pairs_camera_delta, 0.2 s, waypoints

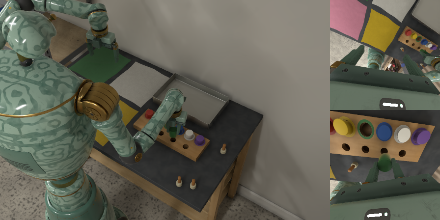R 37 93 1660, -1 67 74, 97 19 -16, 35. L -264 -234 1578, 0 67 75, 94 26 -24, 110. Base. Camera 1413, 0 -66 -75

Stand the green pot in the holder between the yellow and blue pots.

R: position x=-7 y=-27 z=+22 rotation rx=+0.5 ry=-1.0 rz=-1.1 grip=-14 | L: position x=+0 y=+0 z=+0 | base forward=+0 left=+0 turn_left=+0.0
